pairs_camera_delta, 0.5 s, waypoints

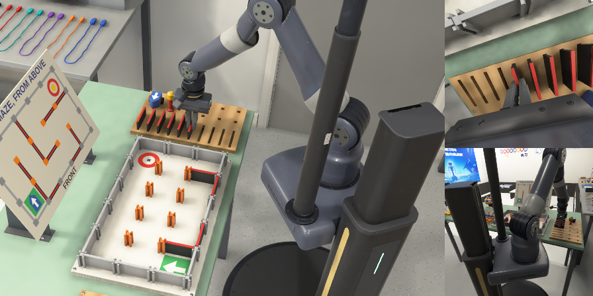R -97 -74 1738, -7 73 68, -98 -19 11, 5. Base. Camera 1168, 7 -73 -68

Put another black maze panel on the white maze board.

position x=+2 y=-25 z=-62 rotation rx=+0.3 ry=+0.0 rz=+0.0 grip=-5 | base forward=+1 left=+0 turn_left=+0.0
